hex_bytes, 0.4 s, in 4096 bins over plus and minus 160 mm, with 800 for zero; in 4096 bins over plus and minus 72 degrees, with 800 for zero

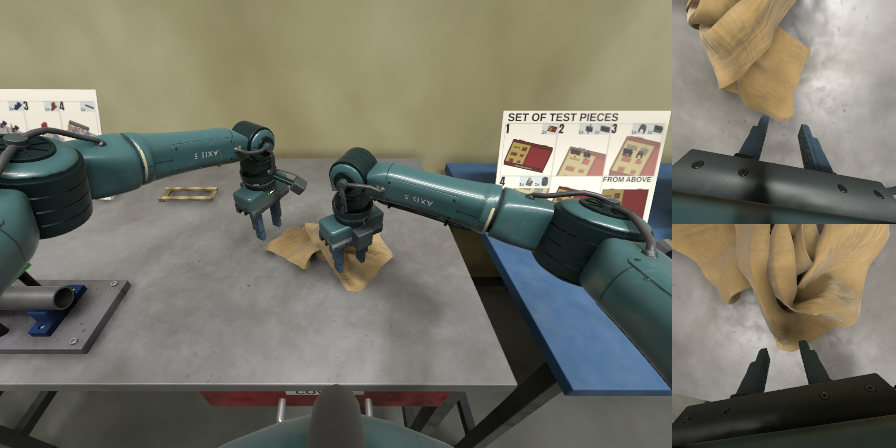R 28 447 395, 0 100 1, 86 -1 52, 41. L -152 442 490, -1 100 0, -52 -1 -85, 42. Base. Head 0 41. Camera 1335, 0 66 75, 100 0 0

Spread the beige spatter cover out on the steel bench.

82D7E1A428007FF7E19F587D804A577FE8017F69E6800800800800800
